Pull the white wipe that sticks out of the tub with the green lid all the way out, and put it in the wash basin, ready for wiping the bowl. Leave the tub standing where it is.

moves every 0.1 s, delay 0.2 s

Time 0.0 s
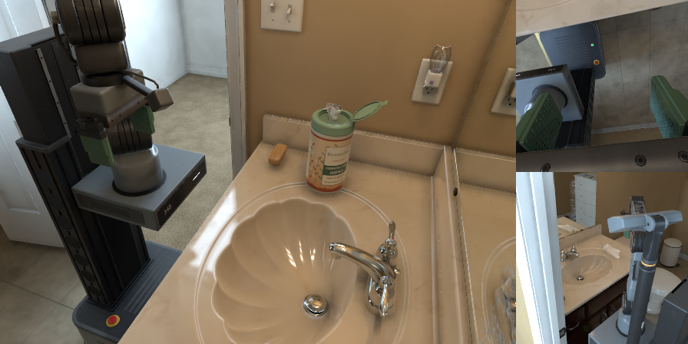C536 R447575374500600500463500407094e419543452

hold
R506501505500500499500
R515502514499499497500
R525503524498498495500
R533504532498497493500
R539506536498497492500
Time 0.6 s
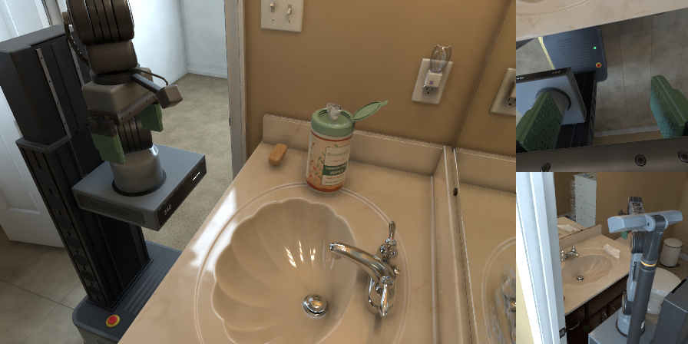C536 R451576378503600499464500407094e418543454

R540506536498497491497
R541506536499497491500
R541506536499497491496
R542507536498497491500
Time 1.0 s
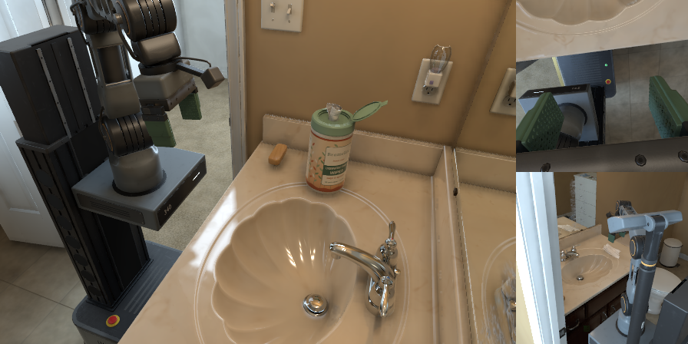C536 R466578391513599496467501405091e415542464

R542507536498496491495
R542507535498496491500
R543508535498497491496
R543508535498497491500
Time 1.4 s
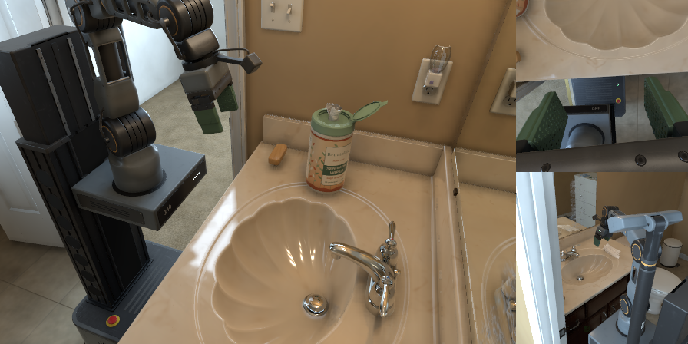C536 R486581408527596494473502404082e411542468

R543508535499497491495
R543508534499496491500
R544508534498496491495
R544508534498497491500
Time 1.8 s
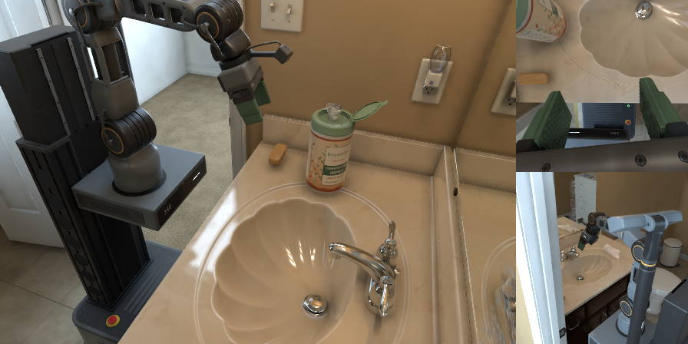C536 R505584423539592492477502403073e410542467

R544509534498497491496
R543509532498497491500
R541508531498496492500
R536507526499497493500
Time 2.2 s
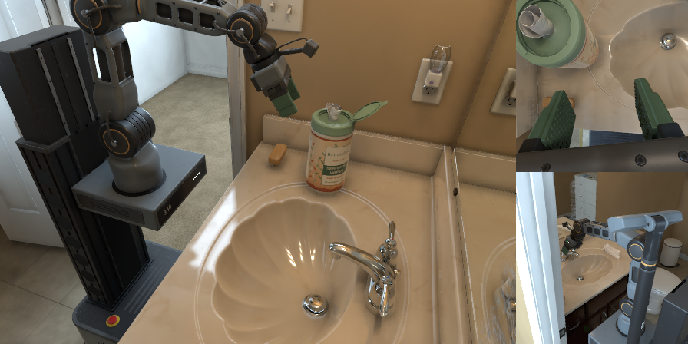C536 R524588437551586491482501402064e416542465

R528506520499498494500
R518504512499499496500
R507501505500499498497
R502500501500499499497
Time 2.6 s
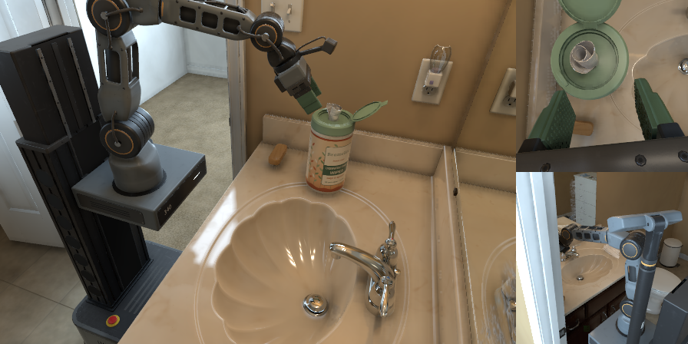C536 R537591446558581491485500401064e424542464

hold
hold
R500500500500500500497
hold
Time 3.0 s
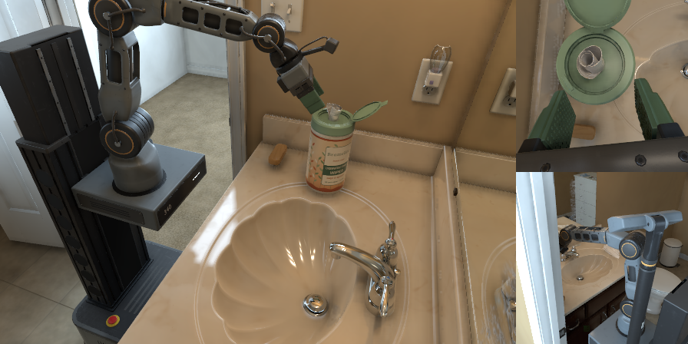C536 R539591448560580492486500401061e425543464

hold
R509504501500500500496
R519508502500501500489
R527512502
R529513500500500500496
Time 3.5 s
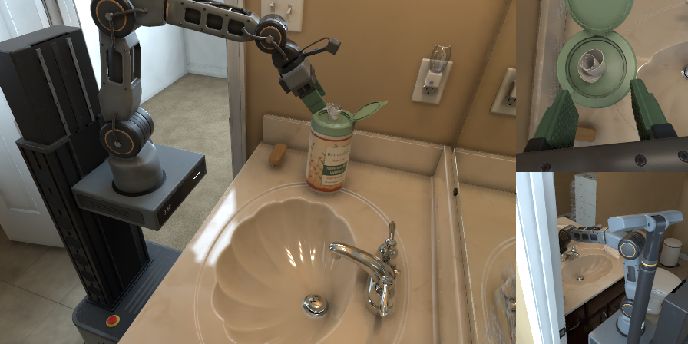C536 R541592448560580492486500401053e427543464

R524511499
R518508498
R509503499
hold
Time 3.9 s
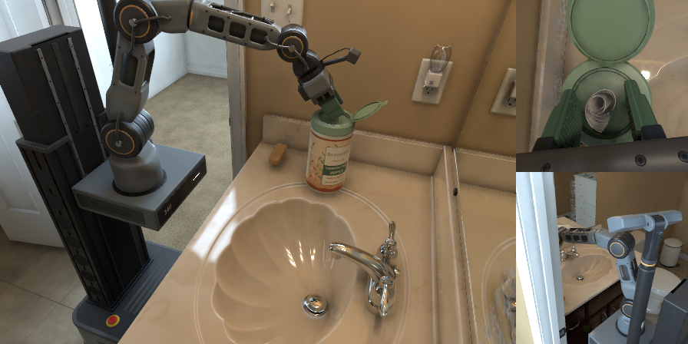C536 R552597448559580491486500401046e438546462

hold
R499500500500500500460
R500500500500500500460
R500500500500500500460
hold
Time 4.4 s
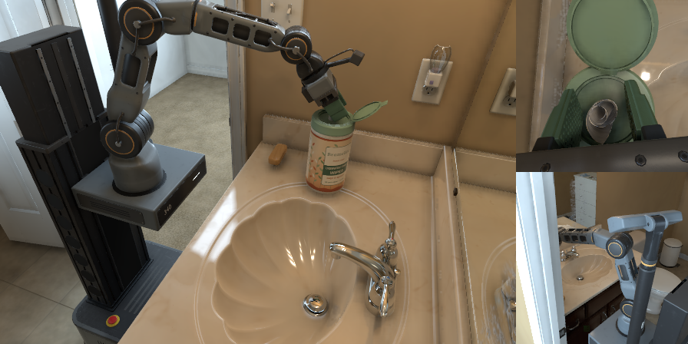C536 R553598448560580491486500401046e440546462

hold
R500500500500500500460
hold
hold
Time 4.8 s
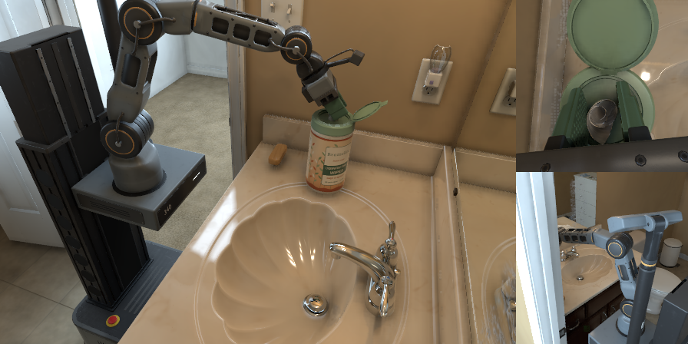C536 R553598448560580491486500401027e440546462

hold
hold
hold
hold
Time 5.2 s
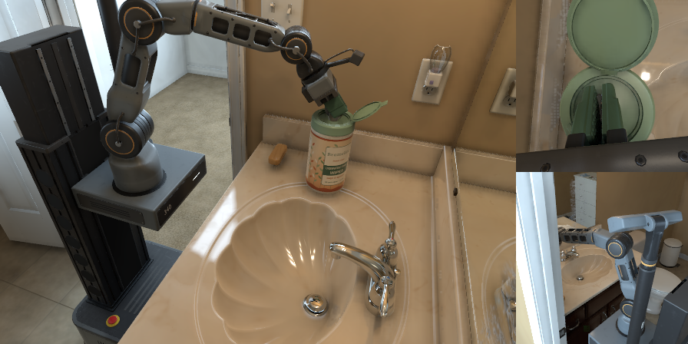C536 R553598448560580491486500401006e440546462

R500494499
R500486499
R500478500
R500472500
R500467500
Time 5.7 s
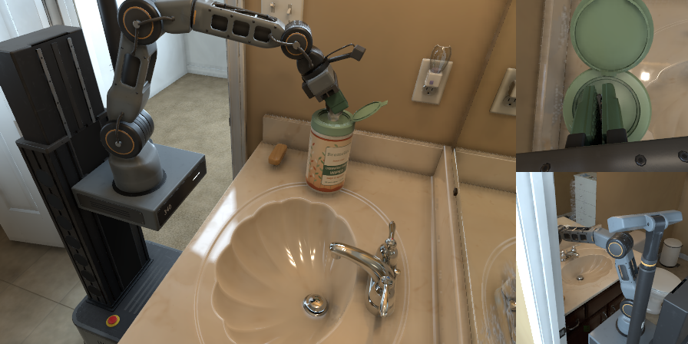C536 R553594448560580492486500401006e440546462

R500463500
R500461500
R500461500
R501462500
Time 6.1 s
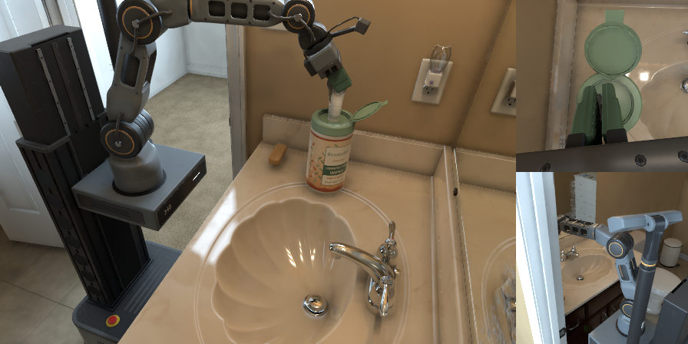C536 R553581448560580492486500401006e440546462

R501462500
R501464500
R500466499
R500473499
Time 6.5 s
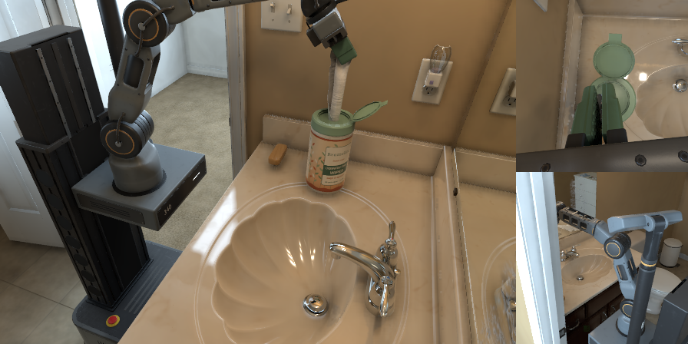C536 R553562448559580492486500401006e443547462

R500480500
R501489500
R501496500
hold
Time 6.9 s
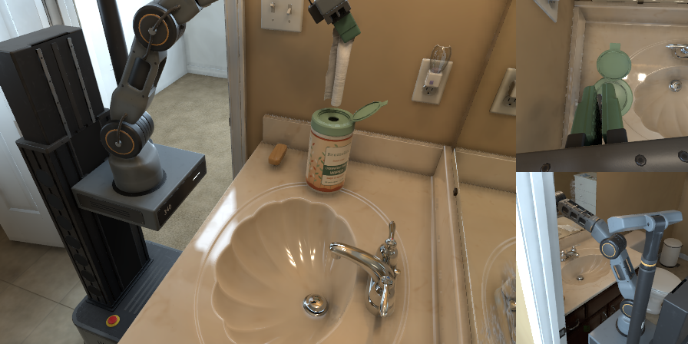C536 R553552448560580492486500401006e448550461

hold
hold
hold
hold
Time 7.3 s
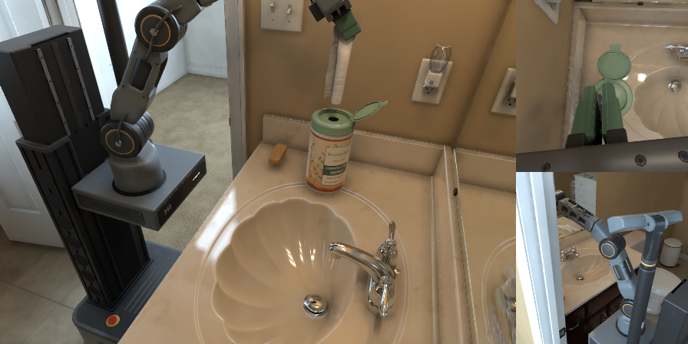C536 R553551448560580492486500401006e449550461

hold
hold
hold
hold
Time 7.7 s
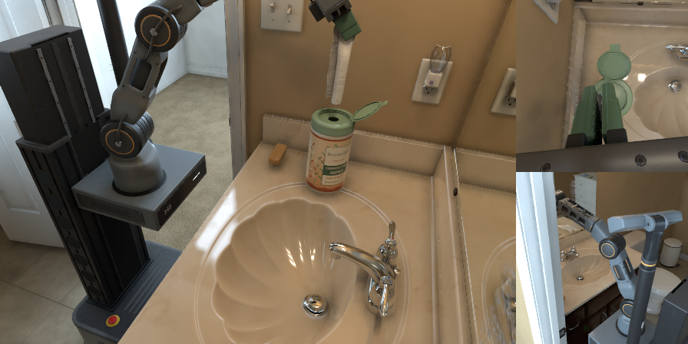C536 R553551448560580492486500401006e449550461

hold
hold
hold
hold
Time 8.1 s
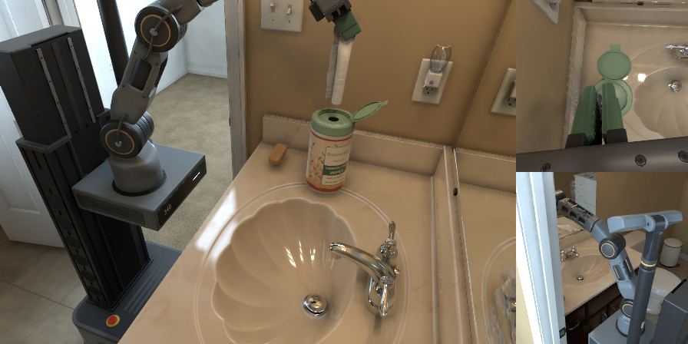C536 R553551448560580492486500401006e449550461

hold
hold
R496502489501501500500
R491504478502503500500
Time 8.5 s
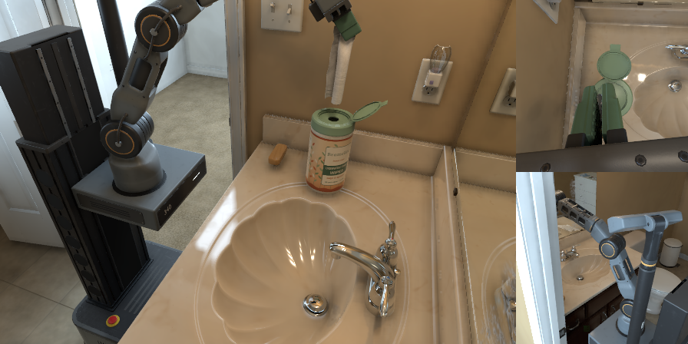C536 R553551448560580492486500401006e449550461

R486507466503504501500
R483513459503505501500
R482521455503506501500
R482527456504506501500
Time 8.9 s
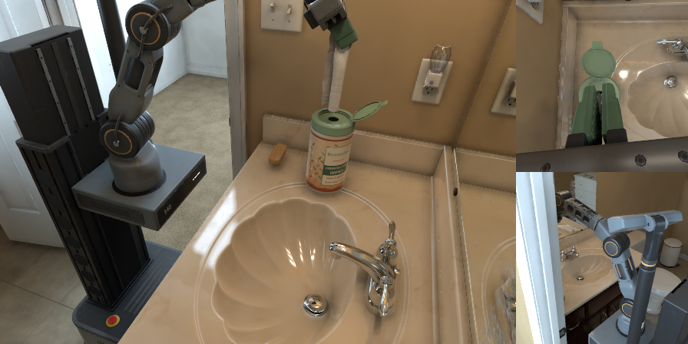C536 R550553439559580492483503402006e445548459

R484534461504506502500
R486540465504506502500
R488544471504506501500
R490548476504506501500
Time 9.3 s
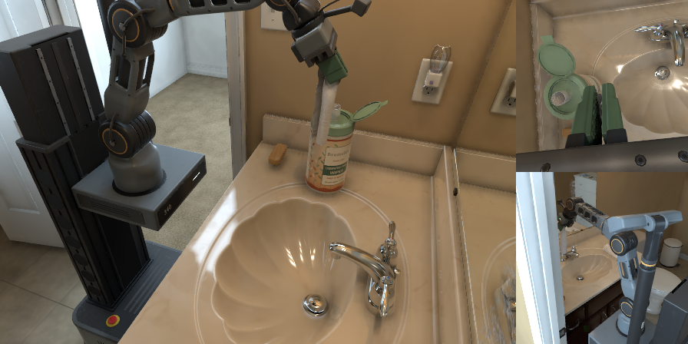C536 R541567419557582491473509404006e438546456

R492550480504506502500
R492551482504506502500
R493552483505506502500
R492552483505506502500
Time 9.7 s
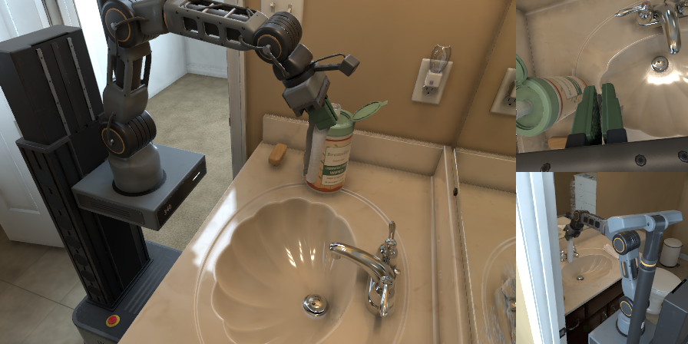C536 R537588409554584492464514408006e436546454

R493552483505505502500
R492552483504505502500
R493551483504506502500
R493552484505506502500
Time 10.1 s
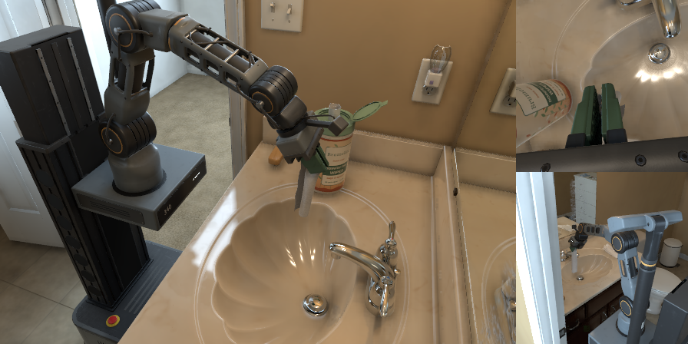C536 R534610402552585494457520412006e439547450

R493551483505505502500
R492551483505505502500
R492548483505505502500
R492544483504505502500
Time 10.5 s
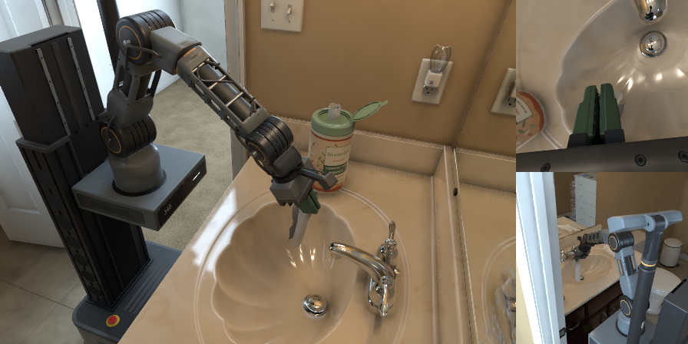C536 R531633394549587496449525418003e445551443

R493537483503504503500
R492533482503503505500
R492529482502502506500
R491527481502502506500
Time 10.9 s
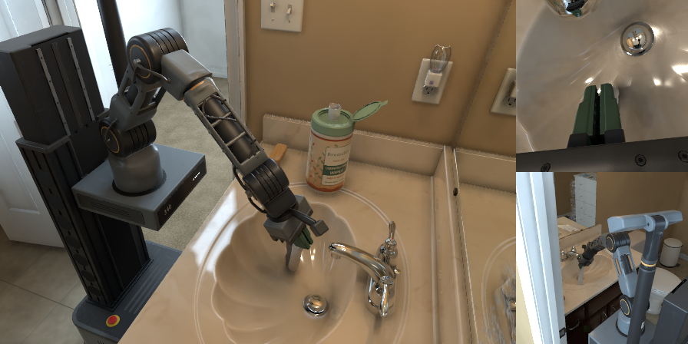C536 R528651387545589498443528423003e451558434

R492524481502502506500
R492523482502502506500
R492522483502502505500
R493520484502502505500
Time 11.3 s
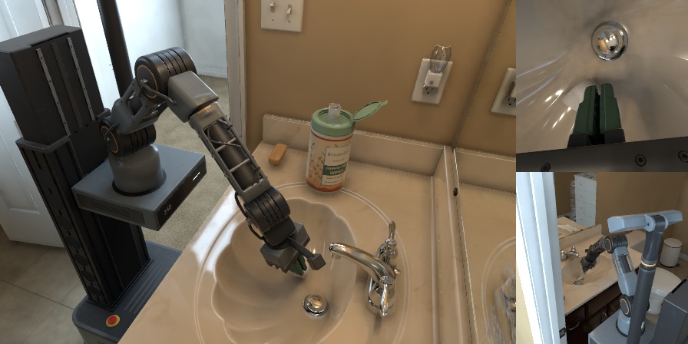C536 R524661380538593500439525425003e455566427

R493519484501502505500
R493519485501502505500
R494518487502502504500
R495515488502501503500
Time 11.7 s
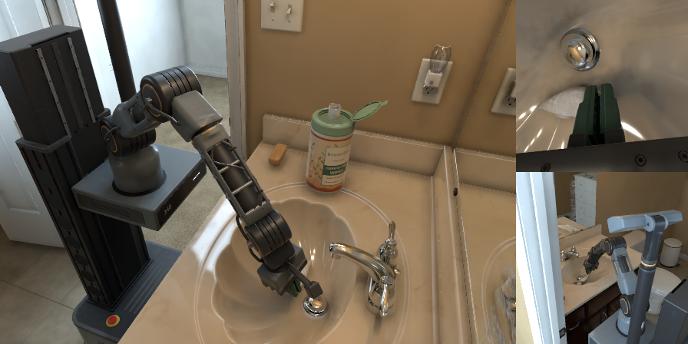C536 R520672372529596502434522428003e458573421

R497508493501501502500
R499502498
hold
R500500500
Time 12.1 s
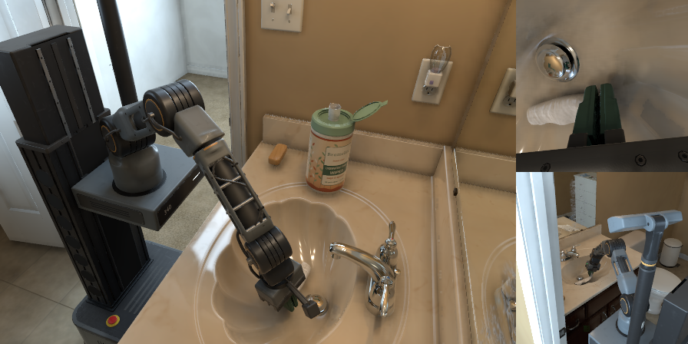C536 R519677368526597504432521430003e459579416

hold
hold
hold
hold
R500500500500500500533
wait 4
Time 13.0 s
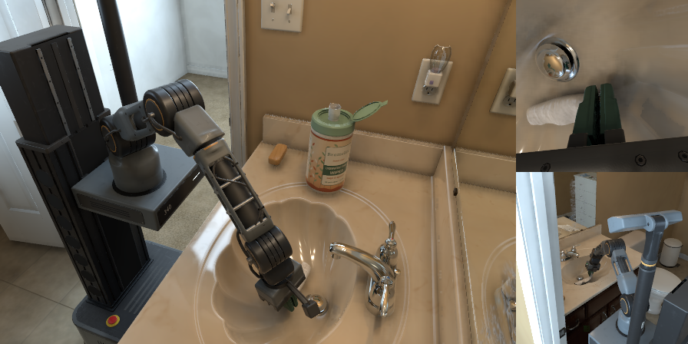C536 R519677368526597504432521429003e459579416

hold
hold
hold
R500497500500500500509
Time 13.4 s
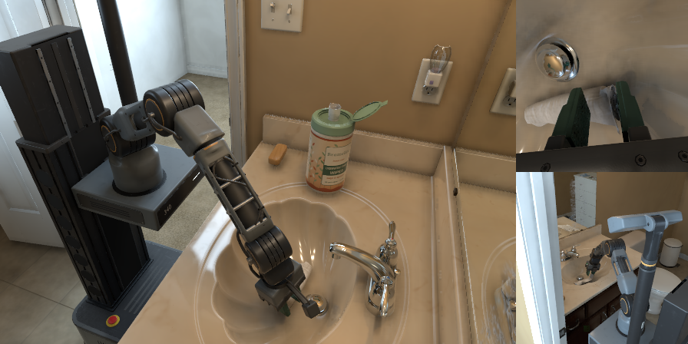C536 R519677368526597504432521430031e459579416

R500488500
R499477500500500500520
R497465501
R494457502500500500526
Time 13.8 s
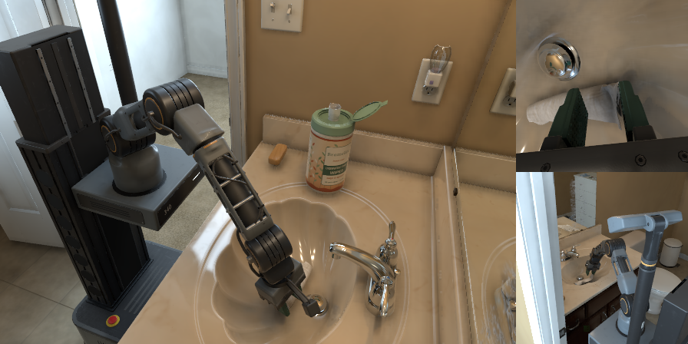C536 R519676368526597504432521430036e459578417

R491452504
R488451505500500500519
R484451506
R481452506500500500513
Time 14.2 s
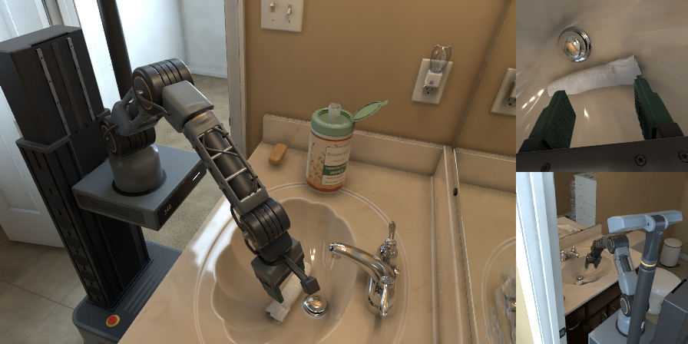C536 R517660369526597504432521429064e454568422

R479455507
R479460508500500501507
R482469507
R486479505
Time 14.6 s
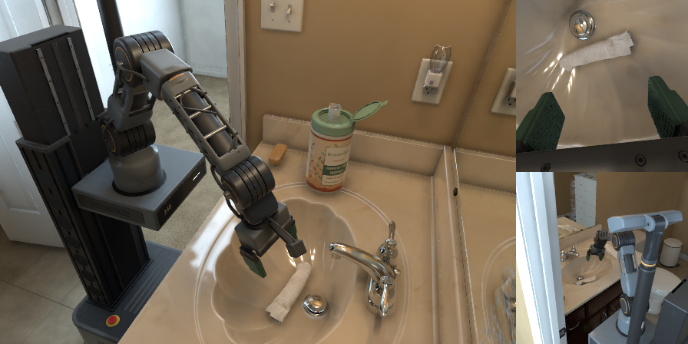C536 R508636372526596503432521429089e444557430

R492490503501500500500
hold
hold
hold
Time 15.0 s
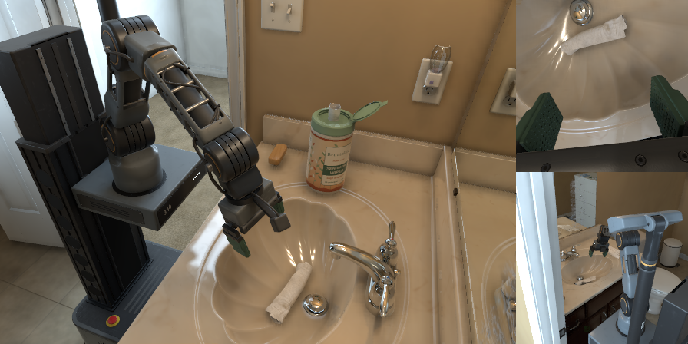C536 R502627374526597503432521430094e439552435

hold
hold
hold
hold
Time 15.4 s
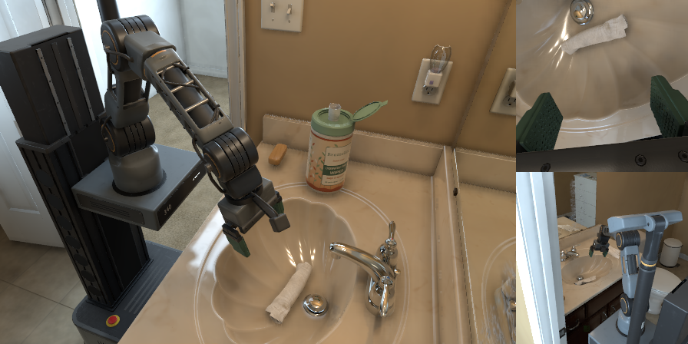C536 R502627374526597504432521430094e439552435

hold
hold
hold
hold
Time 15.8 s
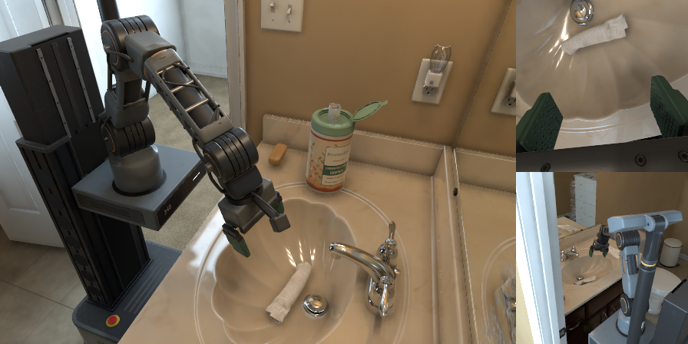C536 R502627374526597504432521430094e439552435

done
